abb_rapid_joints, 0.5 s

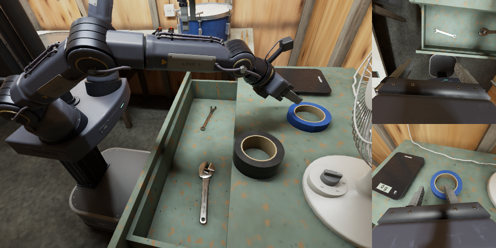R joints -10 66 8 44 -21 26 -9, 809 -16 236, 71 33 -62, 42 -91 0, 52. L joints -15 20 0 75 -19 90 16, 475 195 379, 0 0 -100, 0 -100 0, 110. Torso joints 433. Camera 650 -550 581, -22 71 -67, 97 22 -9
T_ROB_R: MoveAbsJ [-9.7,65.5,8.4,43.6,-20.7,25.9,-8.8], vmax, fine, tool0;
T_ROB_R: g_MoveTo 51.5;
T_ROB_L: MoveAbsJ [-15.2,20.3,0.0,74.7,-19.3,90.5,16.0], vmax, fine, tool0;
T_ROB_L: g_MoveTo 110.0;
Set_torso [432.5];

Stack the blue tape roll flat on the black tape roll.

T_ROB_R: MoveAbsJ [-9.9,79.0,10.9,24.8,-19.9,30.8,-13.4], vmax, fine, tool0;
T_ROB_L: MoveAbsJ [-15.3,20.2,0.0,74.7,-19.3,90.5,16.0], vmax, fine, tool0;
